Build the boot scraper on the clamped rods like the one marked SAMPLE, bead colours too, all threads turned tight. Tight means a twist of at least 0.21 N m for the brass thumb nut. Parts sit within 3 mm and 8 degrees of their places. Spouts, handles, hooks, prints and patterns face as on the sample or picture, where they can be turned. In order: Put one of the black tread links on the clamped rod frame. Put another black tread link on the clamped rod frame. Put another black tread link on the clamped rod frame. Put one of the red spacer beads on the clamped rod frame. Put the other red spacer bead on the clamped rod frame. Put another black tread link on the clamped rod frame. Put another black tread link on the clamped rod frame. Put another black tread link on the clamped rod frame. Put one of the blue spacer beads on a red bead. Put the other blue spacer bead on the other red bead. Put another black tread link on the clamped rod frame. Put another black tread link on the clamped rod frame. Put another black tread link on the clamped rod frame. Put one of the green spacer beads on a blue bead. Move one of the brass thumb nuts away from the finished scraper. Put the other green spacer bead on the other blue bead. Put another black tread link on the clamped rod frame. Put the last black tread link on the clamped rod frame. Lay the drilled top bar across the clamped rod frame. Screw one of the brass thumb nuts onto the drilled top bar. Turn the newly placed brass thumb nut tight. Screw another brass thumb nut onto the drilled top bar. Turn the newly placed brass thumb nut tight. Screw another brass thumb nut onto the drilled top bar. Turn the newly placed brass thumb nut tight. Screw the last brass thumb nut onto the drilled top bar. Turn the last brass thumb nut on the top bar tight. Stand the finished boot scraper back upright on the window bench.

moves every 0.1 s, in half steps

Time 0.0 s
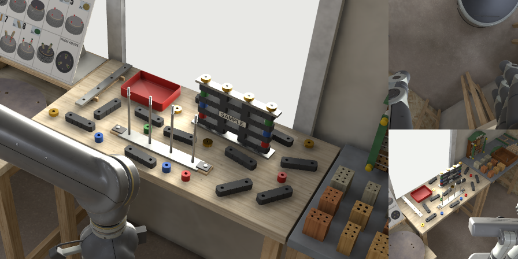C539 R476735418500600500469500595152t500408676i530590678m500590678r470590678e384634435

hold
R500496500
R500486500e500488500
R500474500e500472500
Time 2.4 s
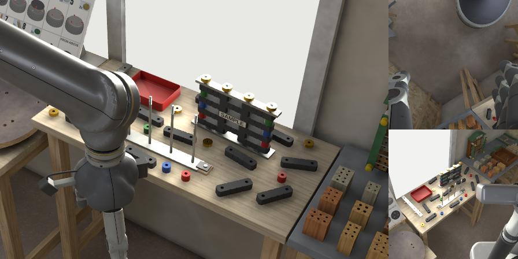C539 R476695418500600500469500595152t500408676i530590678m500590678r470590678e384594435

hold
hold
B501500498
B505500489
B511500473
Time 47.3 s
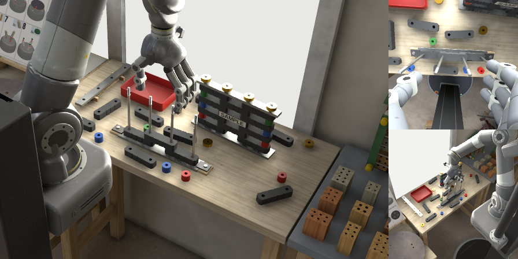C539 R493731571501600500586499449113t500431676i530566678m500567679r470566678e468596503

hold
hold
R506490491500502500500t500510500i500494500m500495500r500494500
R513480481500504500500t500516500i500488500m500489500r500489500
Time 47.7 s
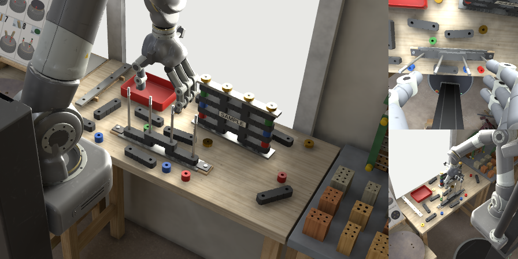C539 R494731571500600499586500449110t500432676i530565678m500566679r470565678e468595503

R516476474502504499500t500514500i500488500r500488500
R516480474502506499500t500507500i500488500m500489500r500488500
R522490466500508500500i500488500m500489500r500488500
R529504454500508500500t500502500i500488500m500489500r500488500
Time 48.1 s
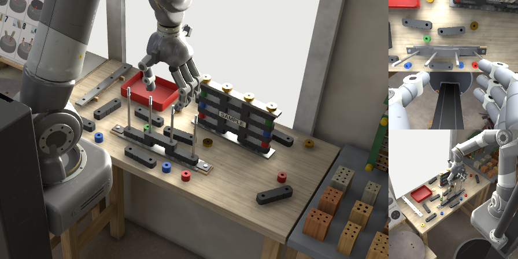C539 R498727564501600500583500445085t500444676i530550678m500552679r470550678e464593497

R532508449502510499500t500505500i500488500m500489500r500488500
R532510449503510498500t500509500i500488500m500488500r500488500
R529518454502512499500t500512500i500488500m500488500r500488500
R525528457500512497500t500512500i500495500m500487500r500494500
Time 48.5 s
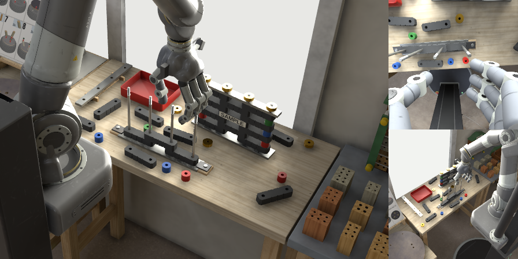C539 R505730553502600502579500438063t500452676i530536678m500539679r470536678e463592494

R527532458500512497500t500512500i500495500m500494500r500494500
R525534459503512498500t500512500i500496500m500495500r500496500
R519542471503512498500t500502499i500497499m500497499r500497499
R512552479500512497500t500509498i500493499m500492499r500493499
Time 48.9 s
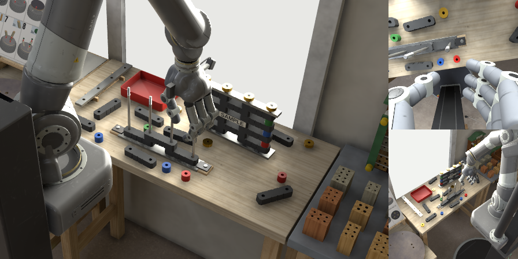C539 R510738545503600504573500431044t500464676i530531678m500531678r470530678e467593494

R508556487500512497500t500502500i500499500m500499500r500499500
R506556488503512498500t500508498i500497499m500497499r500497499
R505552489503510498500t500501501i500502500m500502500r500502500e537520520
R502550496500508497500t500501501m500502500e533520525
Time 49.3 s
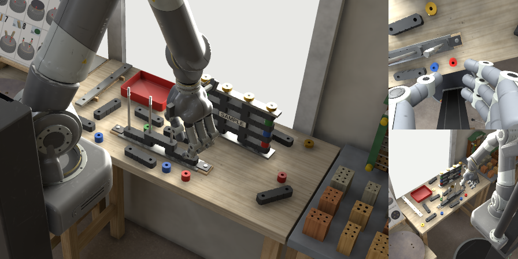C539 R511751543505600505566500425035t500469675i530527677m500527678r470527677e476597499

R500550500500508497500i500502501
R498548501502506499500
R499540498502504499500
R499532498500504497500
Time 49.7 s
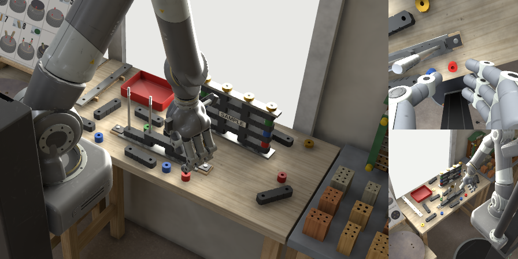C539 R511761542506600505563500422038t500468676i530530678m500529678r470529677e482602506

R500526500
R500524500
R500514500
R500504500500502500500
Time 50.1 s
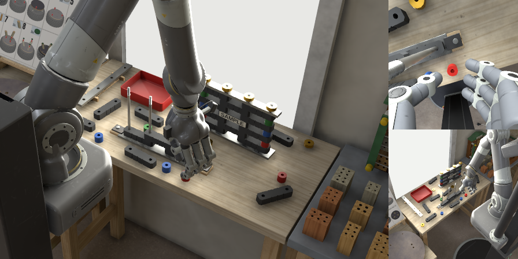C539 R511766542507600505562500421038t500468676i530530678m500529678r470529677e484605510

hold
hold
R500518500502498499500
R500534500
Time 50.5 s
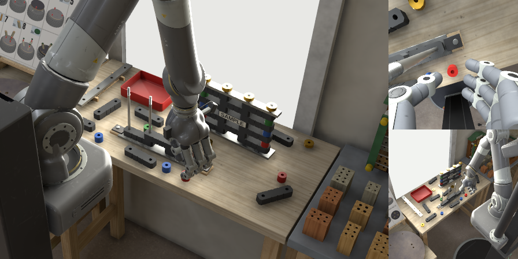C539 R511768543507600505562500421038t500468676i530530678m500529678r470529678e485606512

R501540502
R501536502
R502528499
R500518500
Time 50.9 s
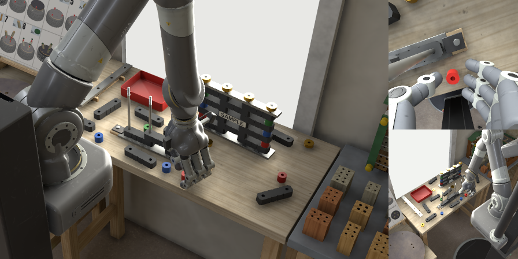C539 R512776543507600505562500422038t500468676i530530678m500529678r470529678e488612518

hold
hold
hold
hold
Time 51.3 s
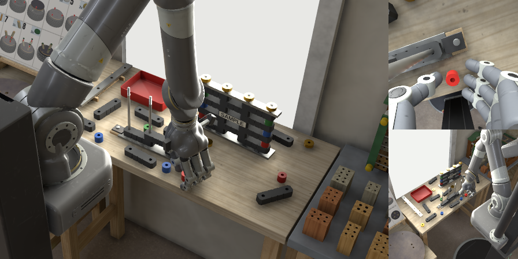C539 R512777543507600505562500421038t500468676i530530678m500529678r470529678e489612519

Rt500504500i500496500m500496500r500497500
R500500500t500511500i500489500m500489500r500490500
Rt500503499i500498500m500499500r500499500
Rt500502500i500498500m500498500r500499500
Rt500505500i500496500m500496500r500496500
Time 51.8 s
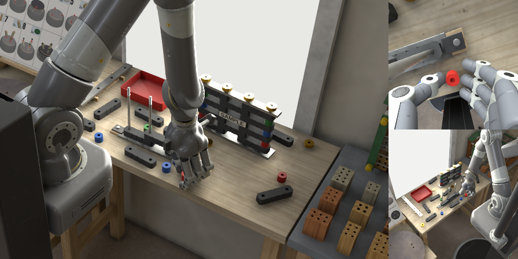C539 R512777543507600505562500421028t500474676i530524678m500525678r470525678e489612519

Rt500504500m500495500r500496500
Rt500505500i500495500m500495500r500496500
Rt500501499i500499499m500499499r500501500
Rt500505498i500498499m500497499r500499500
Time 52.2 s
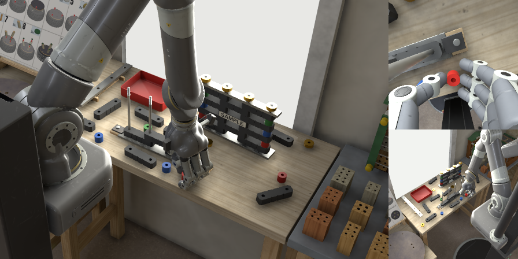C539 R512777543507600505562500421021t500477676i530519678m500521678r470521678e489612519

Rt500509496i500497498m500495498r500497499
R500494500t500510497i500496499m500494498r500495499
R500464500500496500500m500493498
R500430500500490500500m500491497
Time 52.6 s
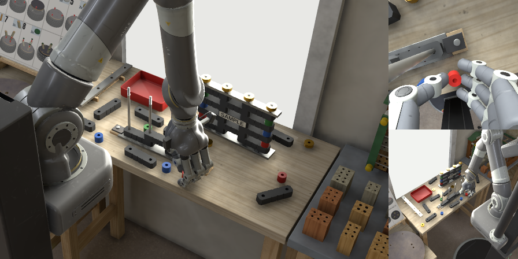C539 R512773543507600506563500422019t500481674i530516676m500523678r470517677e487610517

R500408497500478500500i500498500m500489497r500498500
R499400498500466500500e467446398
R500400500501458502500t500505499e462454401
R500404497500454503500m500491498e453462418
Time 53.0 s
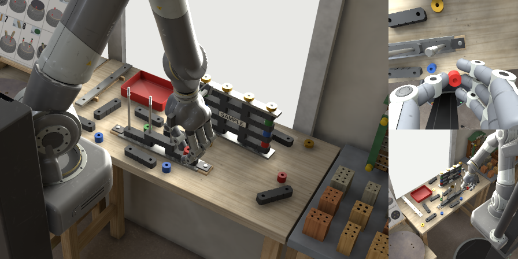C539 R512752543506600508579500439018t500481675i530514676m500523678r470516677e478598496

R497406502498450501500t500504499m500492498r500501500e443468435
R488404514498446501500i500501500
R474406526500442503500t500503500
R452430550501438502500t500502500i500502501m500493498r500502501
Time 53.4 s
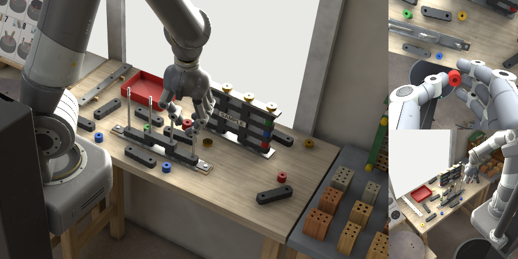C539 R508731545503600509597499475019t500480675i530514676m500523679r470516677e462591486

R433456571501440502500
R420482581500446503500t500502499
R415498584500452503500t500501499i500501500m500494498r500501500
R417504586501466502500i500502500m500495498r500501500
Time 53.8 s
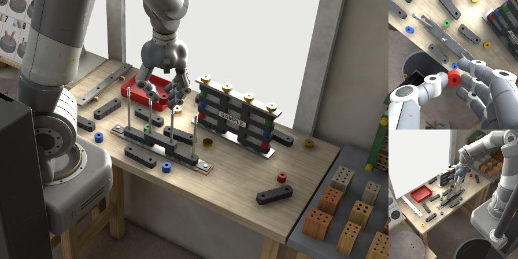C539 R492725562499600509598499517020t500479676i530516677m500522679r470518678e460591489

R417506583501482502500t500501500m500496499e533512535
R421506578t500503499i500501500m500494499e532514541
R430508571t500505499i500499500r500499500e525516544
R446514555t500506498i500498500m500494498
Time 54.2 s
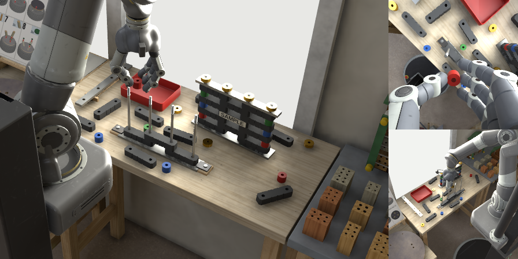C539 R474726579498600509597500525019t500478676i530517677m500521679r470518678e466594498

R463518537
R481512519t500504499
Rt500503499i500501500m500495498r500501500
Rt500502499
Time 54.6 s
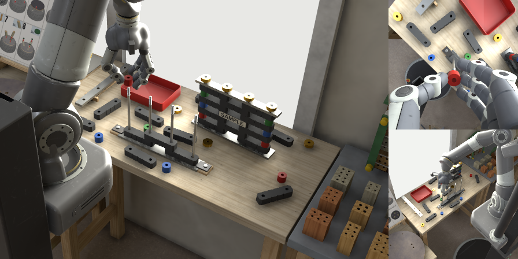C539 R469729585498600509597500525019t500479676i530516677m500521679r470518678e468596503

hold
R500502500500498500500
R498508501499498496500t500504499m500494498
R498514501500500493500t500505499i500499500m500493498r500499500
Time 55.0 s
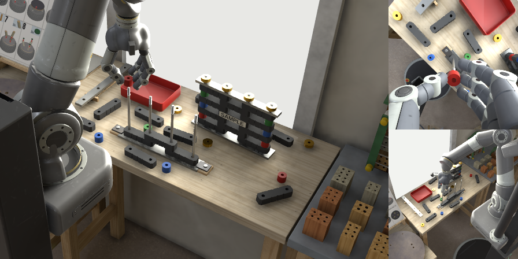C539 R469730584499600509597499526019t500478676i530517677m500521678r470519678e468596504

R498514501
R501512502
R503512500m500494499
R500512500t500503499
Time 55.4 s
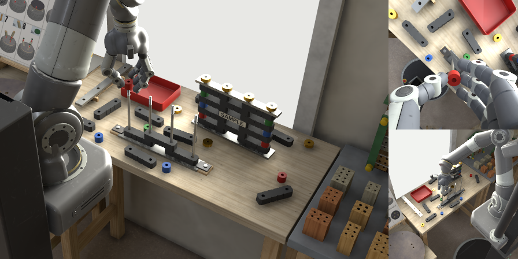C539 R469733585501600509597497526019t500479676i530516677m500522679r470518678e469597506

R499508498t500502499i500501500m500495498r500501500
Rm500495498
Rt500501499
hold
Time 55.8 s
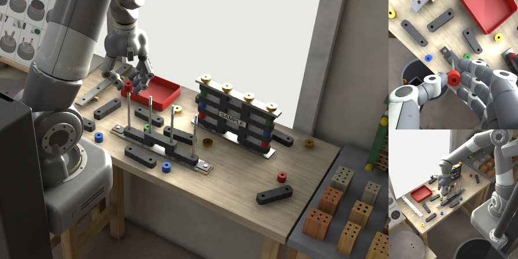C539 R469734585501600509597497526020t500478676i530516677m500521678r470518678e469597507

R500504500t500504499m500494498
R498528501496500498500t500506499i500499500r500499500
R500554503490500497500t500507498m500493498
R499560506481502494500t500506498
